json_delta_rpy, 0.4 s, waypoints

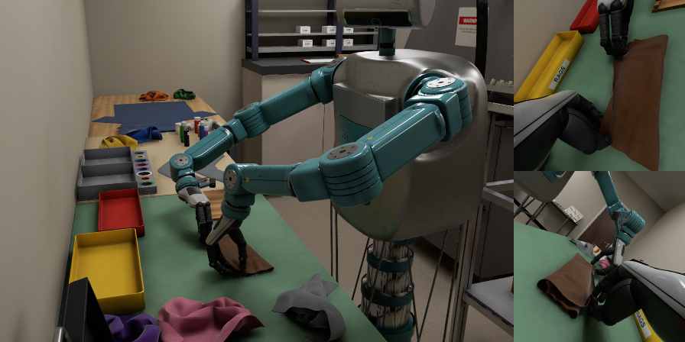R 505 -84 24, -3 42 -91, -7 90 42, 16, tips 15 31 124, 21 63 125, 4 62 125. L 467 98 22, -34 16 -93, -84 40 38, 16, tips 15 -31 124, 21 -62 125, 4 -62 125. Base. Camera 712 1114 589, -27 -91 -31, -96 28 0

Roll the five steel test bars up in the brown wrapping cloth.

{"right": {"position": {"x": -0.6, "y": -1.1, "z": 3.4}, "grip": 0.23, "thumb": {"thumb_x": 0.0, "thumb_y": -3.0, "thumb_z": 0.0}, "index": {"index_x": 0.0, "index_y": 3.5, "index_z": 0.0}, "middle": {"middle_x": 0.0, "middle_y": 3.0, "middle_z": 0.0}}, "left": {"position": {"x": 2.1, "y": -0.2, "z": 3.1}, "rotation": {"roll": 0.0, "pitch": -0.2, "yaw": 0.1}, "grip": 0.22, "thumb": {"thumb_x": 0.0, "thumb_y": 2.0, "thumb_z": 0.0}, "index": {"index_x": 0.0, "index_y": -3.0, "index_z": 0.0}, "middle": {"middle_x": 0.0, "middle_y": -3.0, "middle_z": 0.0}}, "base": {"forward": 0.1, "left": -0.1, "turn_left": 0.0}}
